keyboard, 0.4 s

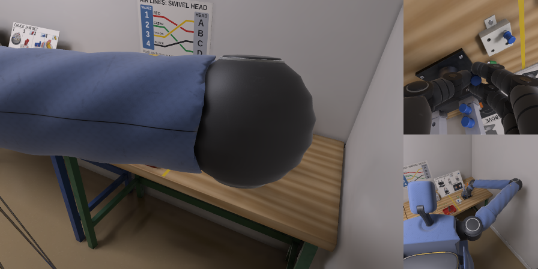R 67 545 790, 26 85 47, -57 -26 78, 0, tips 0 -10 175, 15 10 178, -15 8 177. Base. Camera 673, 3 54 84, 100 -5 0

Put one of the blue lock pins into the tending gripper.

> d20 r6 s42 i13 q3 l9
